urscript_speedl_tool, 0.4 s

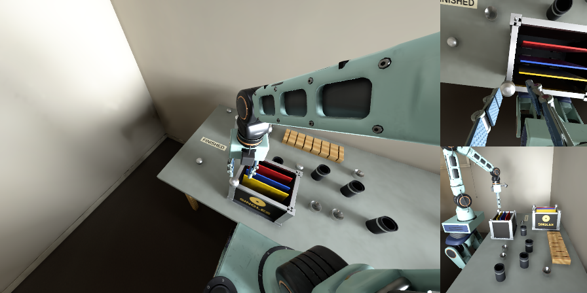R 72 456 245, 0 100 1, 100 0 -10, 52. Base. Head 28 52. Camera 698, 0 79 62, 100 0 0

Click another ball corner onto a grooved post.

speedl(in_tool([0.115, 0.215, 0.014, 0.00, 0.00, -0.21]), a=5)
rq_move(144)
set_base([0.000, 0.000, 0.000])
set_head([0.00, 0.00])
